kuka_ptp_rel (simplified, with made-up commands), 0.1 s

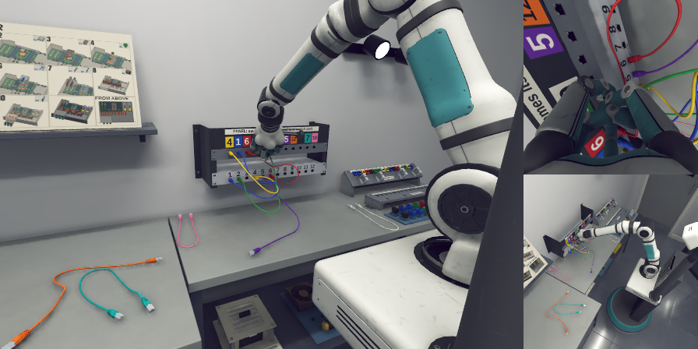R joints -10 20 103 -54 29 -46, 728 21 1113, 63 -29 -72, -1 93 -37, 10, tips 0 -2 138, -14 4 115, 7 14 141, -12 18 142, 21 7 90. Torso joints 703. Base. Camera -144 447 1308, 87 -40 -27, -41 -91 2

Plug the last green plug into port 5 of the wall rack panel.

PTP_REL {A1 -0.23, A2 0.60, A3 -1.27, A4 1.57, A5 1.73, A6 -1.26}
GRIP(0.0)
